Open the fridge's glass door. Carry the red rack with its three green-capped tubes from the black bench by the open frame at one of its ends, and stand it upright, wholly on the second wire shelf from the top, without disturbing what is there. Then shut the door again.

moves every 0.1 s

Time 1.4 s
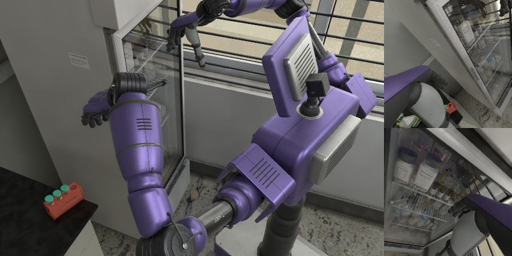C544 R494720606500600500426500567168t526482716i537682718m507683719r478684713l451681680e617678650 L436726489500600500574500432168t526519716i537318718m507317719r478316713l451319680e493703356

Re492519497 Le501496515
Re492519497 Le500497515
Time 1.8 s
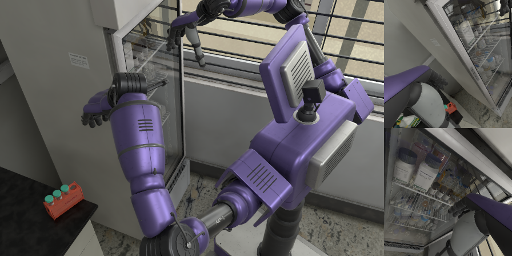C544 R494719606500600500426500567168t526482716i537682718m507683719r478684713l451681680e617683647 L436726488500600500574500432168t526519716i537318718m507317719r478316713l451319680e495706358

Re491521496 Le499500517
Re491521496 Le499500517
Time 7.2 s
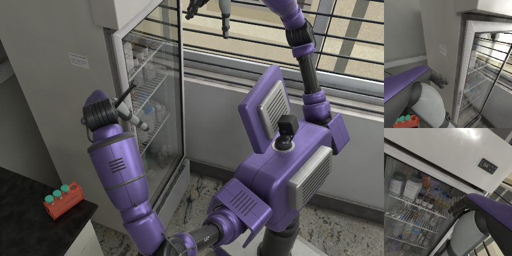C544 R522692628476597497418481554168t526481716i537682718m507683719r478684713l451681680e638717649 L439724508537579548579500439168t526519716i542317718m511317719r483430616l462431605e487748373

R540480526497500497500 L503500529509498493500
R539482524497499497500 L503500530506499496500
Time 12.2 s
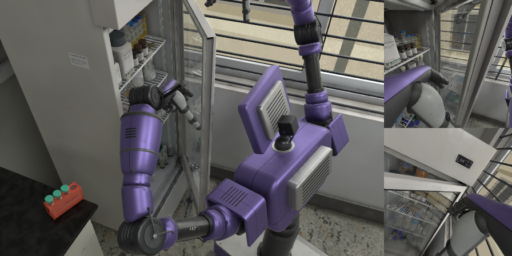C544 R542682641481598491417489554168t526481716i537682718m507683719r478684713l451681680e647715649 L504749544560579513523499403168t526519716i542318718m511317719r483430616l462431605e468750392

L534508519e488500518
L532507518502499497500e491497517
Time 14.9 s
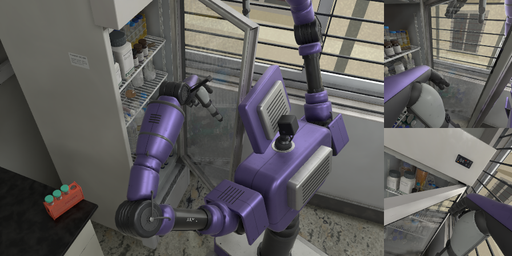C544 R542682641480598491417488554168t526481716i537682718m507683719r478684713l451681680e647715649 L523755560558580516528499404153t527508718i542330720m511328719r483430616l462431605e466744403

L461505477496495510500t500490499i500508499m500512500
L459505476495495511500t500490500i500511500m500512500
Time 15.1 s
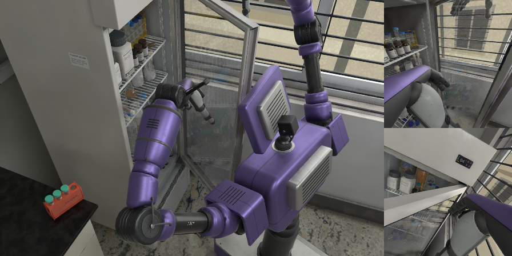C544 R542682640480598491417489554168t526481716i537682718m507683719r478684713l451681680e647715649 L514757555552584517532499405141t527501718i541333720m511334719r483430616l462431605e466746399

L457506476495495512500t500488500i500511500m500512500e499503498
L457505476495495513500t500487500i500512500m500512500e498503499
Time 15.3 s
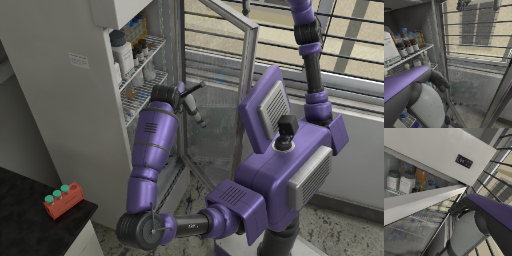C544 R542682641480598491417488554168t526481716i537682718m507683719r478684713l451681680e647715649 L504759549545588516537499407127t527495718i541342720m511342719r483430616l462431605e467748395

L458506475494495512500t500489500i500511500m500512500
L459506475494495512500t500490500i500511500m500512500
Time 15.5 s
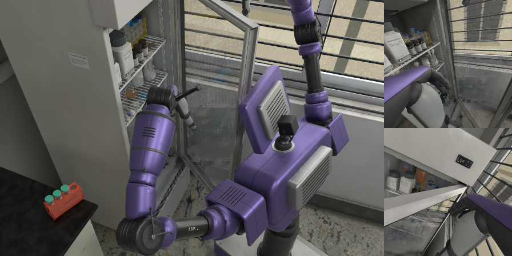C544 R542682641480598491417489554168t526481716i537682718m507683719r478684713l451681680e647715649 L494760544538591515541498409110t527486718i541350720m511350719r483430616l462431605e467750393

L459507475494496513500t500490500i500512500m500512500
L459508475494496513500t500491500i500512500m500512500
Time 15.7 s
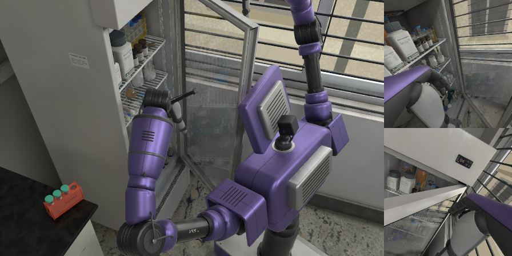C544 R542682641480598491417489554168t526481716i537682718m507683719r478684713l451681680e647715649 L484762538530594514544499410097t527480718i541356720m511358719r483430616l462431605e468752390

L460509475493496513500t500491500i500512500m500505500
L460510475493495513500t500491500i500505500m500505500e498501502
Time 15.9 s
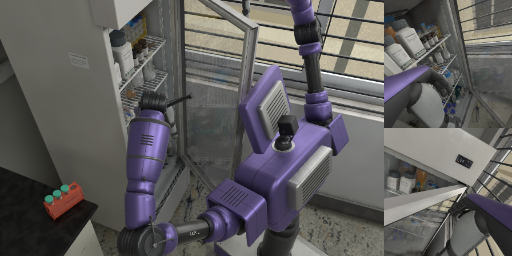C544 R542682641480598491417489554168t526481716i537682718m507683719r478684713l451681680e647715649 L474765533522597511547499412084t527475718i541364720m511364719r483430616l462431605e469754387

L460512475493496514500t499500500m500502500e496503502
L461514476493497514500t500491499i500506499m500509499r500499496l501500497e497503502
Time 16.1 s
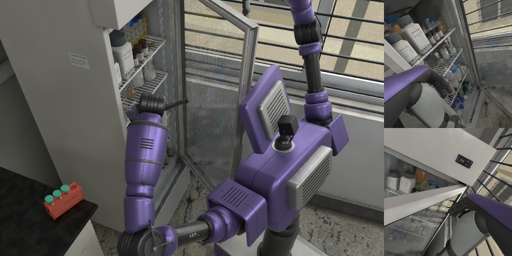C544 R542682641480598491417489554168t526481716i537682718m507683719r478684713l451681680e647715649 L465767527513599507551500414078t526471718i541366720m511366719r483430616l462431605e468756385

L461515477492497514500t500501500i500501500m500501500r500500499l501500500e497502503
L461516478491496514500t501488499i500506499m500505499r500500498l501500498e496502503
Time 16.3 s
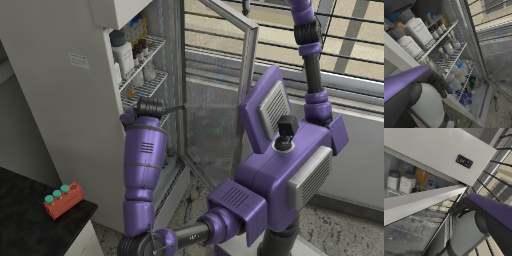C544 R542682641480598491417489554168t526481716i537682718m507683719r478684713l451681680e647715649 L455771522504600503553500415071t526468717i541370719m511370719r483429614l463431603e468758384

L461518480491497515500t500501500i500498500m500497500r500500502l500500502
L461520482491498515500l500500501
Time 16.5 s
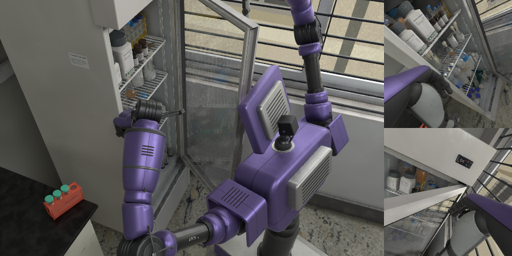C544 R542682641480598491417489554168t526481716i537682718m507683719r478684713l451681680e647715649 L446775517494600497555500417067t527464717i541371719m511371718r483430614l463431603e468760383

L460521485491498515500m500497501
L460523487490498515500
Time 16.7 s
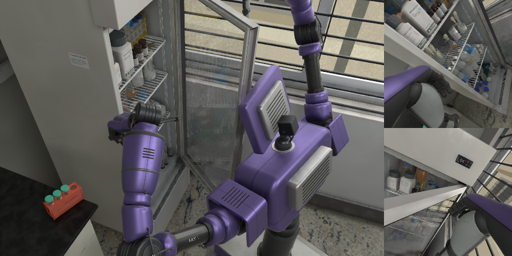C544 R542682641480598491417488554168t526481716i537682718m507683719r478684713l451681680e647715649 L436780513485598491556501417073t526468717i541368719m511368719r483430615l462431604e467762382

L460524490489499516500
L460525493489499516500
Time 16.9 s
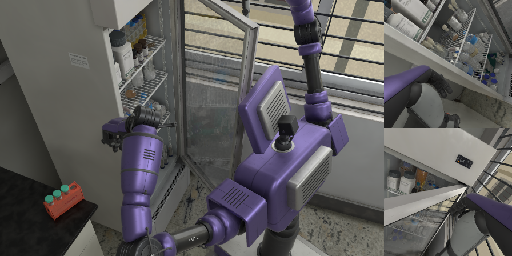C544 R542682641480598491417489554168t526481716i537682718m507683719r478684713l451681680e647715649 L427785510475595483557500418074t526468717i541368719m511368719r483430615l462431604e467763382

L459526494490499515500e489501513
L459526495490500515500e487504513
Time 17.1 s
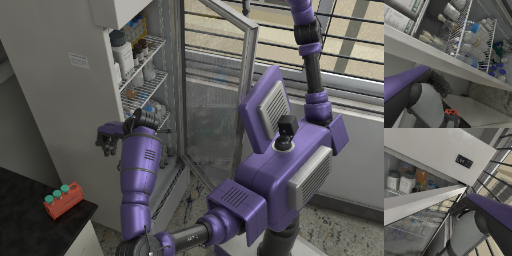C544 R542682641480598491417488554168t526481716i537682718m507683719r478684713l451681680e647715649 L417791508466590475558499419074t526468717i541368719m511368719r483430615l462431604e465763383

L459527495490500516500
L460527494490500516500
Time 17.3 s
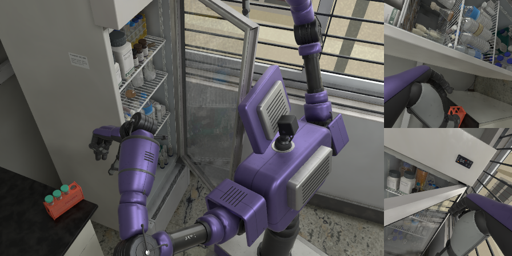C544 R542682641480598491417488554168t526481716i537682718m507683719r478684713l451681680e647715649 L407796506457584467559499419074t526468717i541368719m511368719r483430615l462431604e463765384

L462528494491499515500
L463531495491499514500
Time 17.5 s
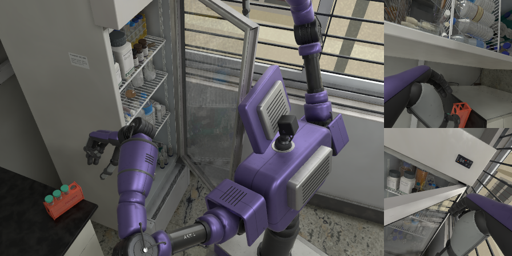C544 R542682641480598491417489554168t526481716i537682718m507683719r478684713l451681680e647715649 L398802504449577461560499420074t526468717i541368719m511368719r483430615l462431604e462766385

L465533497491498514500
L470533498492497513500
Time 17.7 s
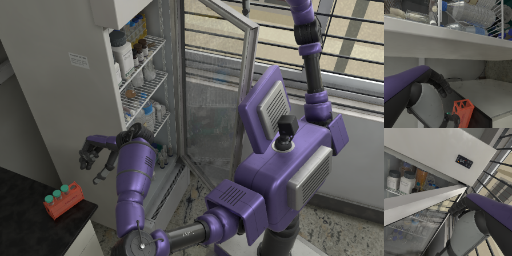C544 R542682640480598491417488554168t526481716i537682718m507683719r478684713l451681680e647715649 L389809503444569454563499422074t526468717i541368719m511368719r483430615l462431604e460766388

L476530498493497511500e486496525
L481526498494497509500e486497526
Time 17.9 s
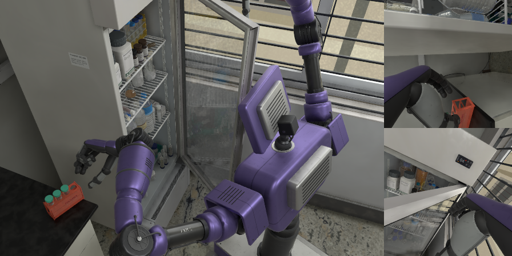C544 R542682641480598491417489554168t526481716i537682718m507683719r478684713l451681680e647715649 L383815502440561448566499425074t526468717i541368719m511368719r483430615l462431604e458765392

L487519499496498506500
L493513499497500504500
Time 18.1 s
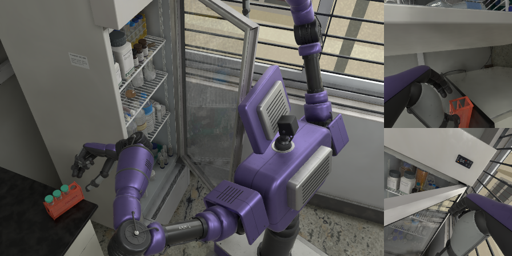C544 R542682641480598491417489554168t526481716i537682718m507683719r478684713l451681680e647715649 L379820502439556444568500426074t526468717i541368719m511368719r483430615l462431604e456765395

L497505499
L500500499500501501500
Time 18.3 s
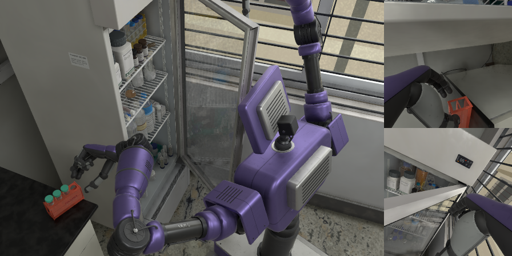C544 R542682641480598491417489554168t526481716i537682718m507683719r478684713l451681680e647715649 L378821501438554443568500426074t526468717i541368719m511368719r483430615l462431604e455765396

hold
hold
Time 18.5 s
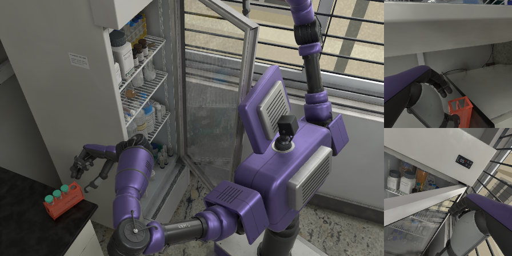C544 R542682640480598491417488554168t526481716i537682718m507683719r478684713l451681680e647715649 L378821502438554443567500426074t526468717i541368719m511368719r483430615l462431604e455765396

hold
hold
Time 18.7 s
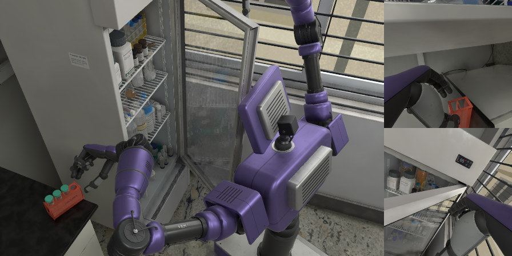C544 R542682641480598491417489554168t526481716i537682718m507683719r478684713l451681680e647715649 L378821502438554444567500426074t526468717i541368719m511368719r483430615l462431604e455765395

L501500499
hold
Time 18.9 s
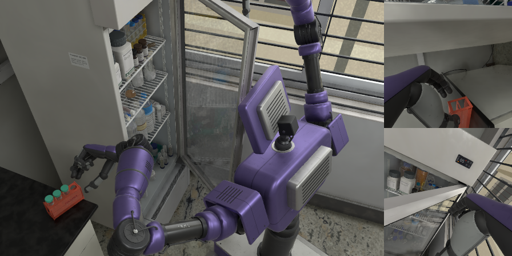C544 R542682641480598491417489554168t526481716i537682718m507683719r478684713l451681680e647715649 L378821502438554444567500426074t526468717i541368719m511368719r483430615l462431604e455765395

hold
hold
hold
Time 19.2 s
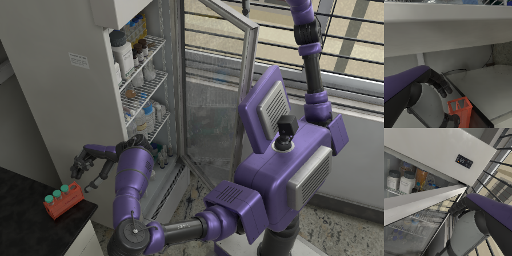C544 R542682641480598491417489554168t526481716i537682718m507683719r478684713l451681680e647715649 L378821502438554444567500426074t526468717i541368719m511368719r483430615l462431604e455765395

L499504496t500499500m500501499
L496509493t500491499i500503500m500504499r500500498l501500498
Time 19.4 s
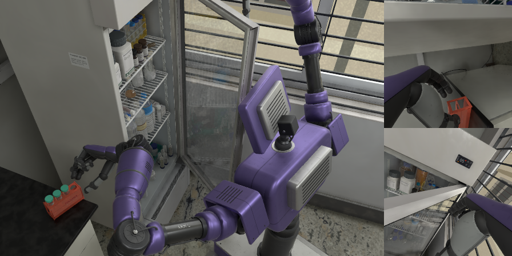C544 R542682641480598491417489554168t526481716i537682718m507683719r478684713l451681680e647715649 L378823501438554444567500426073t526468717i541368719m511368719r483430615l462431604e455766395

L494513492t500497500i500502500m500503500r500500501l501500500
L494513492t500493500i500503500m500503500r500500499l501500499
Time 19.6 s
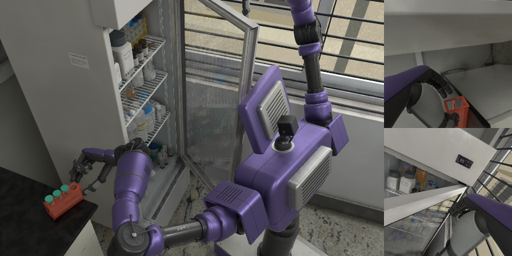C544 R542682641480598491417489554168t526481716i537682718m507683719r478684713l451681680e647715649 L376826499438554444567500426067t526463717i541370719m511371719r483430615l463431604e455768394

L496510494t501484498i499508499m500508498r500499496l500499496
L497507495t500498500i500501500m500502500r499500500l500500501
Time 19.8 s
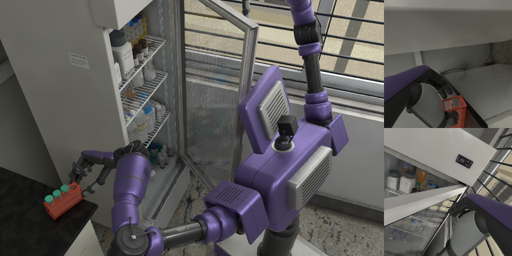C544 R542682641480598491417489554168t526481716i537682718m507683719r478684713l451681680e647715649 L375828498438554444567500426053t527454716i541375719m511375718r483429612l463431601e455770392

Lt500506501m500499501r500500502
L500500498i501497501l500501503
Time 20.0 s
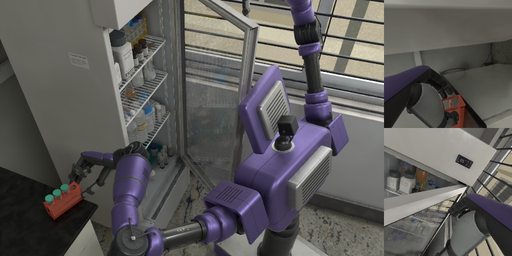C544 R542682641480598491417488554168t526481716i537682718m507683719r478684713l451681680e647715649 L375829498438554444567500426062t527461717i541372719m511373719r483430615l462431604e454771392

Ll501500501
Lt500491500i500507500m500508500
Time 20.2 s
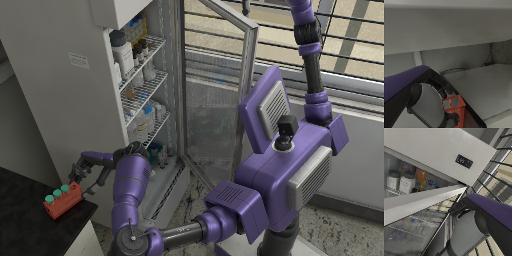C544 R542682641480598491417489554168t526481716i537682718m507683719r478684713l451681680e647715649 L375829498438554444567500426065t527463718i542372719m511373719r483429616l463432604e454771392

Lt500487500i500512500m500512500
Lt500488500i500512500m500512500
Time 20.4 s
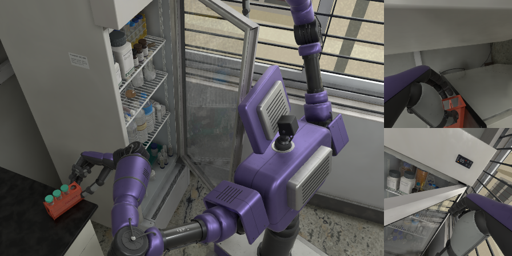C544 R542682641480598491417489554168t526481716i537682718m507683719r478684713l451681680e647715649 L375829498438554444567500426047t527454718i542381719m511381720r483429616l463431605e454771392

Lt500501500i500499500m500500499
Lt500491498i499500499m500504498r500500497l500500498
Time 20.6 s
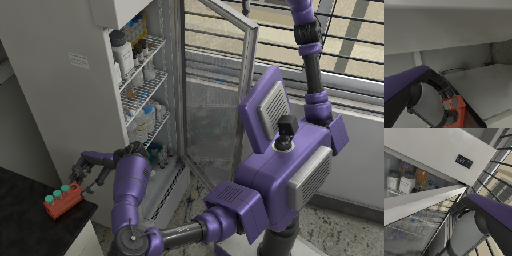C544 R542682641480598491417489554168t526481716i537682718m507683719r478684713l451681680e647715649 L375829498438554444567500426048t527455718i542381719m511381719r483429616l463431604e454771392

Lt501479494i499506498m500509496r500500495l501500495
Lt502471491i498513496m499514495r500500495
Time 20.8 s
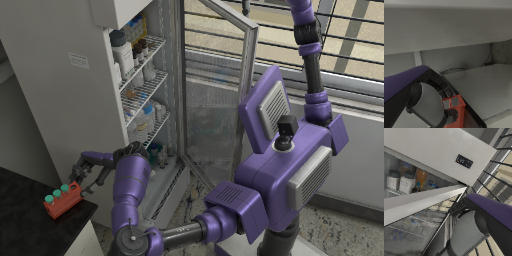C544 R542682641480598491417489554168t526481716i537682718m507683719r478684713l451681680e647715649 L375829498438554444567500426043t527451717i541383719m511380719r483430612l463431601e454771392

Lt502474492i499511497m499515495r500500495l501499496
L501493499t502473492i498513497m499518494r500499495l501499496
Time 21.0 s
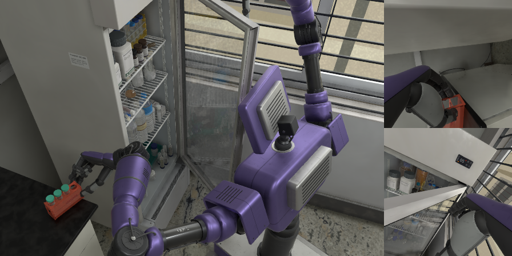C544 R542682641480598491417489554168t526481716i537682718m507683719r478684713l451681680e647715649 L375829498438554444567500426040t528449716i541386717m510379719r483430609l463431599e454771392

L501483499i499508499m500519494r500499495l501499496
L501474499t500475493r499499495l501499496
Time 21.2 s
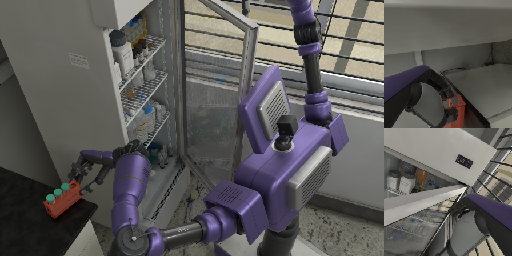C544 R542682641481598491417489554168t526481716i537682718m507683719r478684713l451681680e647715649 L374825498438554444567500426040t529449716i541387718m510380720r483429606l463430596e455770392

L502468499r499499495l500499496
L502471499
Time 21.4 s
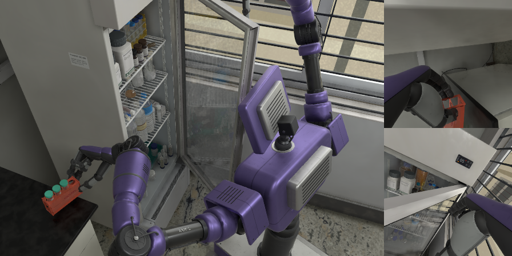C544 R542682641480598491417489554168t526481716i537682718m507683719r478684713l451681680e647715649 L375818498438555444567500426040t528449716i541387718m510380720r483429603l463429593e456768391

L501479499t499474493m500519493r500499496l500499496
L501488499
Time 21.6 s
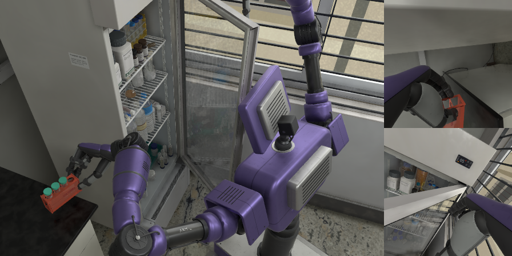C544 R542682641480598491417488554168t526481716i537682718m507683719r478684713l451681680e647715649 L375814498438555444567500426040t528449717i541387718m511380720r483428601l462428591e457766391

Lr500498497l500499497
hold
